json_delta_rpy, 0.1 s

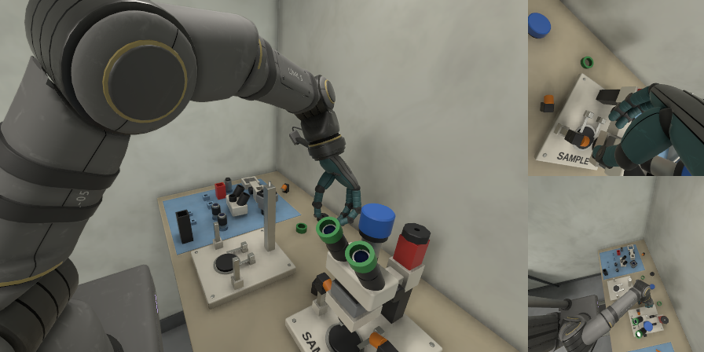R 505 40 1010, -42 -16 -89, 85 -42 -32, 35, tips 13 16 104, 18 63 105, 3 63 105. Base. Camera 218 -256 1284, 40 81 -44, 89 -45 -1

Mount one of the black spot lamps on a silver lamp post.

{"arm": {"position": {"x": 1.9, "y": 2.4, "z": -12.9}, "rotation": {"roll": -2.2, "pitch": 0.1, "yaw": -3.6}, "grip": 0.44}}
